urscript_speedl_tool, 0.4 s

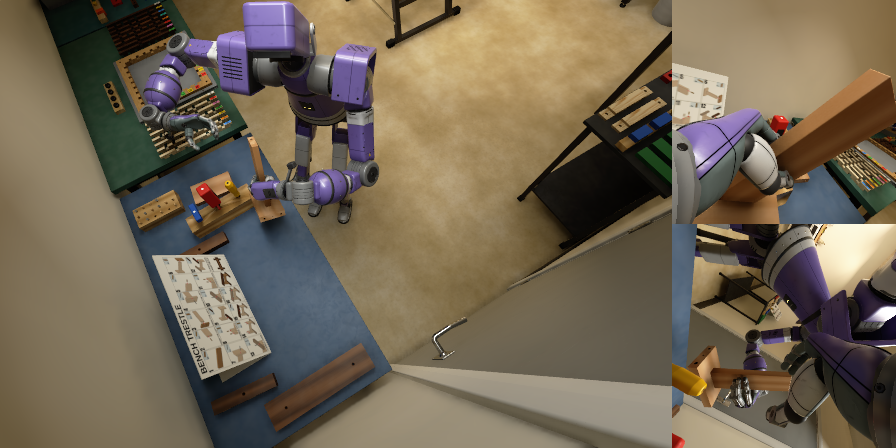R -513 1010 710, 58 4 -81, 81 -2 58, 60, tips 15 9 124, 21 84 125, 4 84 125, -13 85 122. L -337 1058 588, -41 57 71, 90 11 43, 13, tips 8 -23 124, 21 -49 125, 3 -52 126, -10 -53 120. Base. Camera 2111, -6 93 36, 100 6 0

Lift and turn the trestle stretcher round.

speedl(in_tool([0.000, 0.000, 0.000, 0.00, 0.00, 0.00]), a=5) # right
rq_move(95) # right
set_thumb([0.000, 0.000, 0.000]) # right
set_index([0.000, 0.000, 0.000]) # right
set_middle([0.000, 0.000, 0.000]) # right
set_ring([0.000, 0.000, 0.000]) # right
speedl(in_tool([-0.051, 0.019, 0.039, -0.08, 0.69, -0.03]), a=5) # left
rq_move(255) # left
set_thumb([0.007, -0.001, -0.003]) # left
set_index([0.000, 0.000, 0.000]) # left
set_middle([0.000, -0.001, 0.002]) # left
set_ring([-0.001, -0.005, -0.001]) # left
set_base([0.000, 0.000, 0.000])
